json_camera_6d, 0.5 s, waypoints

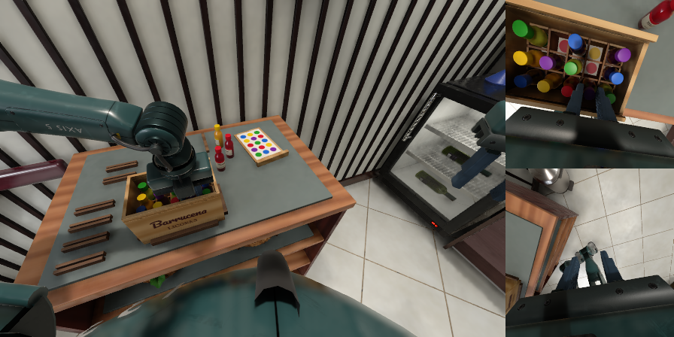R 361 27 302, 0 70 71, 86 36 -36, 40. L -143 65 445, -6 59 81, 94 -23 24, 24. Base. Head 5 45. Camera 467, 0 -71 -71
{"right": {"position": [0.361, 0.027, 0.302], "rotation": [0.503, -0.615, 0.607, 0.864, 0.355, -0.356], "gripper": 0.040}, "left": {"position": [-0.143, 0.065, 0.445], "rotation": [-0.326, -0.777, 0.539, 0.944, -0.230, 0.238], "gripper": 0.024}, "base": [0.000, 0.000, 0.000], "head": [0.087, 0.786]}

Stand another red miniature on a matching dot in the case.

{"right": {"position": [0.360, 0.026, 0.302], "rotation": [0.503, -0.615, 0.607, 0.864, 0.355, -0.356], "gripper": 0.040}, "left": {"position": [-0.139, 0.024, 0.431], "rotation": [-0.332, -0.779, 0.532, 0.941, -0.238, 0.240], "gripper": 0.024}, "base": [0.000, 0.000, 0.000], "head": [0.085, 0.786]}
